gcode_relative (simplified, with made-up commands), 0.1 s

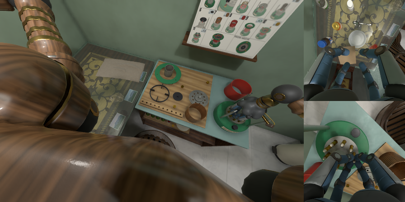R 491 -422 901, 1 0 -100, 12 99 0, 7, tips 0 -14 178, 13 0 179, 0 12 179, -14 -1 178. L -7 732 1211, 0 0 -100, 88 -47 0, 50, tips 0 35 179, 35 0 178, 0 -35 178, -34 0 178. Base. Camera 90 23 1557, 39 16 -91, 37 -93 0

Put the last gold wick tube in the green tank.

T1 G91 G1 X0.2 Y0.4 Z-4.8 A0.0 B0.0 C0.0 S0.0
T2 G91 G1 X0.0 Y0.0 Z0.0 A0.0 B0.0 C0.0 S50.5
